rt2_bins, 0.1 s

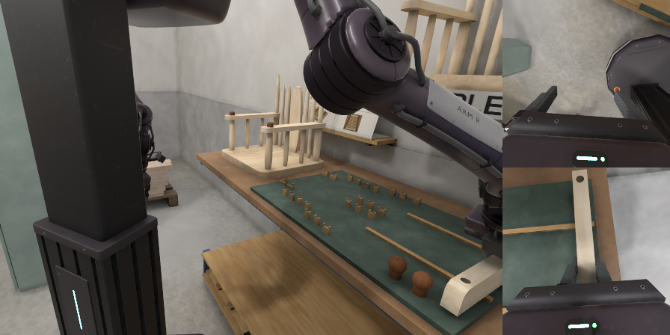R 257 -664 821, 41 -29 -87, -58 -82 0, 30. L 187 269 758, -1 23 -97, -29 -93 -22, 110. Base. Camera -380 -408 1162, 86 40 -32, 43 -90 3

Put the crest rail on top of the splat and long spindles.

0 128 128 128 128 128 128 255 128 128 128 128 128 128 0 128 128 128
